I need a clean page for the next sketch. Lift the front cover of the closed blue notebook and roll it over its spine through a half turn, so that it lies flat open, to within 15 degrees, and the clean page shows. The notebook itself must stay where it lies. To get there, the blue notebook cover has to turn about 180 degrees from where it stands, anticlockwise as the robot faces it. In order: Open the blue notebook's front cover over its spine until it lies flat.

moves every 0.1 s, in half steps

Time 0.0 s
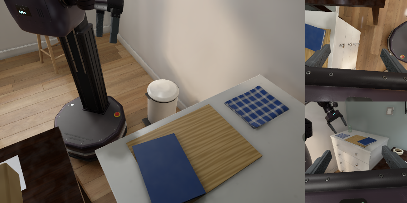C547 R340570406595507471471495404110e268620478 L461589400486590459446528580110e500554492

R499498503 L501498502500500500460
L505502493498494501460e495490498
L511506478498488501460e492476502
R501500502 L518512458497478502500e498472488
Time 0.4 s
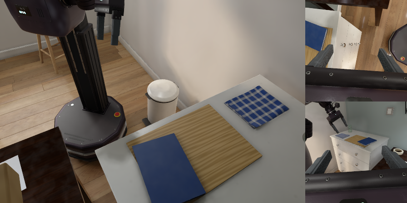C547 R340570406595507471471495404110e268620478 L463590396488590457441528576091e499551493

L524516441496468505460
L529520433494464506460
L530524431493464504471
L531524432493462504500
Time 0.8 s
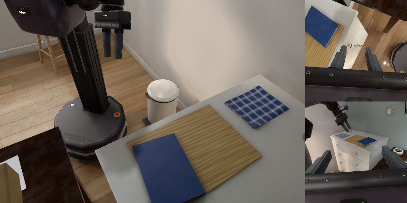C547 R341570405595507471471496404110e268620478 L469596381497588452422528556040e502547483

L529526433493462504500
L528528436493462504500e505480435
L527530437495462503500e500470438
L528534439493462504500
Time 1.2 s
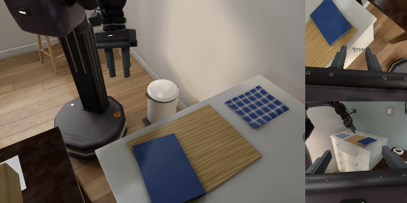C547 R341570405595507471471495404110e268620478 L476602367509586450408527530040e503542469

L528536439493462504500
L526538440494462506500
L527540441494464506500
L527544446493464504500e499520425
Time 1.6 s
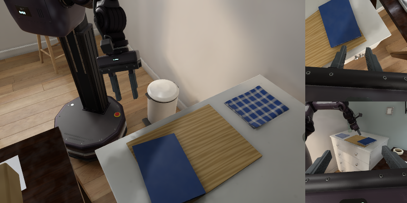C547 R341570405595507471471496404110e268620478 L482612353520585451403524502040e505546452

L524546450495462503500e493512426
L520548454495464503500e491520427
L518548458493466504500e489520435
L517544465495470503500e485510444
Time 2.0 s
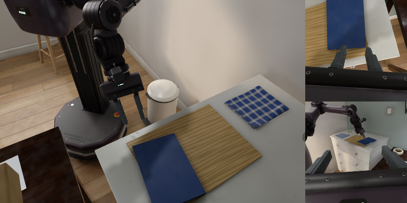C547 R341570405595507471471496404110e268620478 L487623342531584455406521474040e503549437

L513534474497476502500
L507522484497484502500
L503508496
L499500503
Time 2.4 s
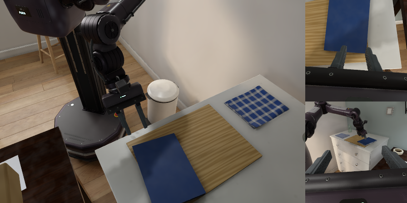C547 R341570405595507471471496404110e268620478 L489627339534583457408519465040e501549431

hold
hold
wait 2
L498496505
hold
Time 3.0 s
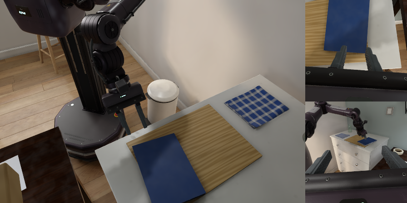C547 R341570405595507471471496404110e268620478 L488627339534583456408519465040e501549431

hold
hold
L502512487503498494500
L502530471507498484500
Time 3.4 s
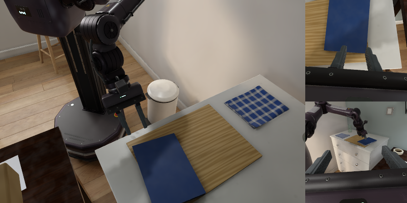C547 R341570406595507471471495404110e268620478 L489628338536583457409521465040e499547428

L498548460512500480500
L497556458512500477500
L500552468510500481500
L503542485507500484500
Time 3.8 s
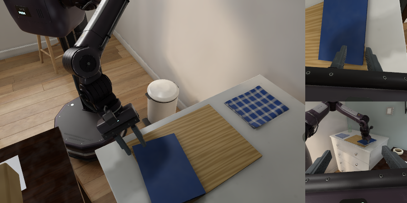C547 R340571405595507471471496404110e268620478 L489639329548580464413537467040e483543409

L509530500
L510522506
L511512508500500500500
L512504505
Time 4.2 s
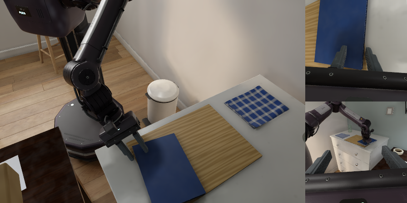C547 R341570406595507471471495404110e268620478 L490645329552579466415542468040e480545405

L510498506
L507494505
L505490504
L505486504
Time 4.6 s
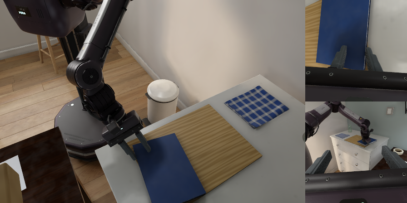C547 R341570405595507471471496404110e268620478 L492645329552579466415542468040e481545407

L505480504
L505476504
L506466506
L508454507
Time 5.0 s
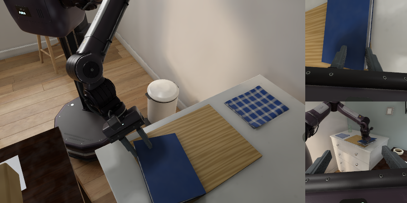C547 R341570405595507471471496404110e268620478 L493639330552578466415542468040e483543409

L514452508
L516458507
L510474506
L505490504
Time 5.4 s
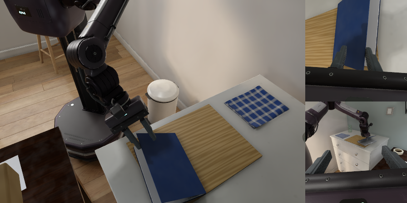C547 R341570406595507471471495404110e268620478 L496631331552579466415542468040e485540414

hold
hold
L513478507500502500500
L527458512498504501500
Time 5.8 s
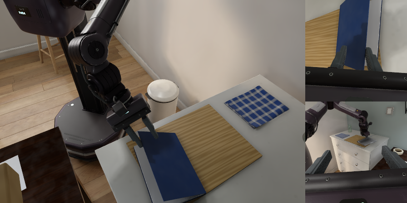C547 R340570405595507471471496404110e268620478 L498628331551579466415542469040e487540415

L540450519497502502500
L550450520496500505500
L557458521493502508500e550524561
L558466522489502513500e555536570
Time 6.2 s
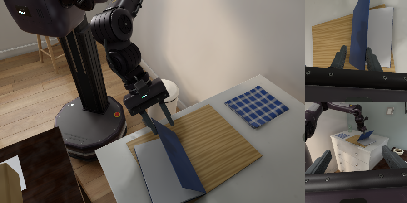C547 R341570405595507471471495404110e268620478 L509619335547580461412536468040e496542428

L558476522486502517500e540518572
L557480523486502519500e518490565
L558484525485502522500e509482566
L564496528485500527500
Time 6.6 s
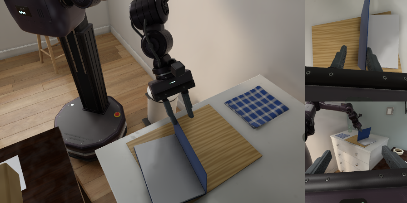C547 R341570405595507471471496404110e268620478 L522615340532581452407517467040e502542445

L572510531485500531500
L571526529485500531500
L566536527488500532500
L559540524491500533500
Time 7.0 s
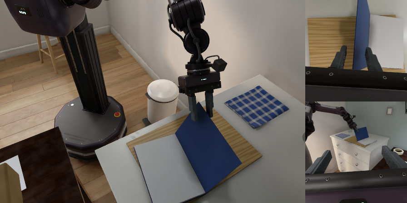C547 R341570405595507471471495404110e268620478 L538622346512582443406490466040e505546455

L556542522494500533500
L547544519495502532500
L539546517497502531500
L531548515498502529500
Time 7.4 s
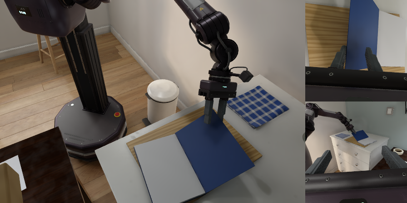C547 R341570405595507471471495404110e268620478 L547631349493580441411469468040e508554452

L525548511498502522500
L517544509500502512500
L511540508
L508530507
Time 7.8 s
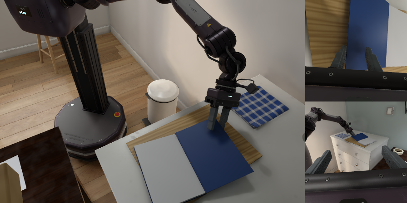C547 R341570405595507471471496404110e268620478 L552642351483579441414459469040e509562447

L505522504
L500510504
L497502504
hold
hold
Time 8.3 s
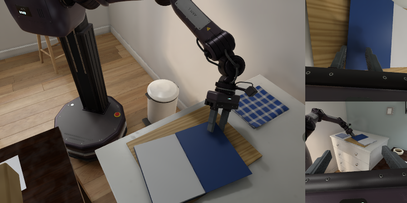C547 R341570405595507471471495404110e268620478 L553645351484579441414459469040e509564446

hold
L505500504
L513502507
L517500509
L515494510
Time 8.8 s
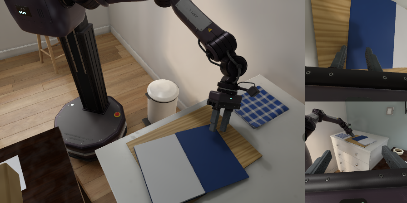C547 R341570405595507471471496404110e268620478 L555645352484579441414459469040e509565445

L511478512
L505460518501500497540
L486442528501498493540
L466428537499498487540
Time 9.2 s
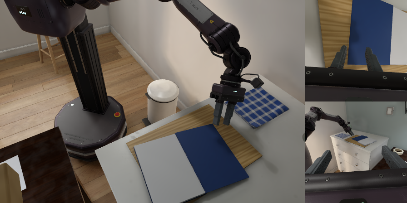C547 R341570405595507471471496404110e268620478 L556638355486579441413461469040e509559450

L456418543502498483540
L454416544502498483540
L461430536501500486540
L471452526501500490500e484470541
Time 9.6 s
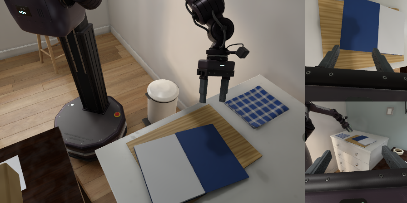C547 R341570406595507471471495404110e268620478 L548622363496581441410472467071e504543466

L485476513500500496500
hold
hold
hold
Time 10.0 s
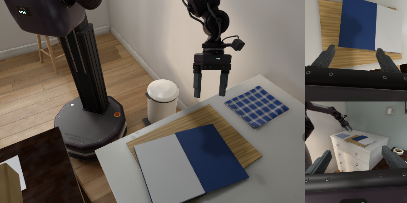C547 R341570405595507471471495404110e268620478 L545618365499581441409475467089e503542469

hold
hold
hold
hold
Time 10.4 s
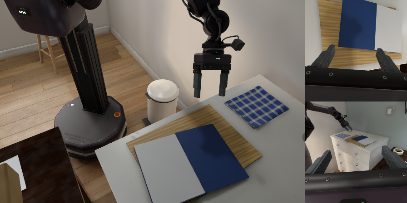C547 R341570405595507471471496404110e268620478 L545618365499581441409475467089e503542469

hold
hold
hold
hold
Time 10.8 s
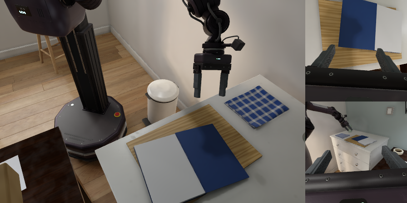C547 R341570405595507471471496404110e268620478 L545618365499581441409475467089e503542469

done
